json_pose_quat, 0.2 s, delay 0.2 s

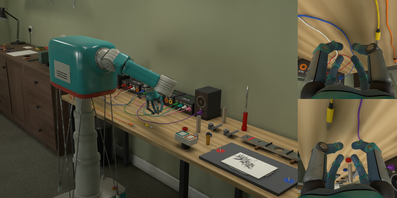R 303 -325 838, 12 -28 -95, 92 -34 21, 28, tips 0 -20 123, 21 0 123, 0 21 123, -21 0 123. L 284 192 842, 18 24 -95, -96 -16 -22, 28, tips 0 21 123, 21 0 123, 0 -21 123, -21 0 123. Base. Camera -1074 -1942 1611, 60 74 -31, 78 -63 0
{"right": {"position": [0.303, -0.325, 0.838], "rotation": [0.150, 0.817, 0.556, -0.028], "gripper": 0.028, "thumb": [0.000, -0.020, 0.123], "index": [0.021, 0.000, 0.123], "middle": [0.000, 0.021, 0.123], "ring": [-0.021, 0.000, 0.123]}, "left": {"position": [0.284, 0.192, 0.842], "rotation": [0.152, -0.763, 0.628, 0.009], "gripper": 0.028, "thumb": [0.000, 0.021, 0.123], "index": [0.021, 0.000, 0.123], "middle": [0.000, -0.021, 0.123], "ring": [-0.021, 0.000, 0.123]}, "base": [0.000, 0.000, 0.000]}

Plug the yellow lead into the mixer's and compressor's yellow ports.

{"right": {"position": [0.244, -0.303, 0.816], "rotation": [0.140, 0.897, 0.417, -0.053], "gripper": 0.027, "thumb": [0.000, -0.021, 0.123], "index": [0.020, 0.000, 0.123]}, "left": {"position": [0.216, 0.245, 0.826], "rotation": [0.148, -0.843, 0.515, 0.052], "thumb": [0.000, 0.021, 0.124], "ring": [-0.020, 0.000, 0.123]}}
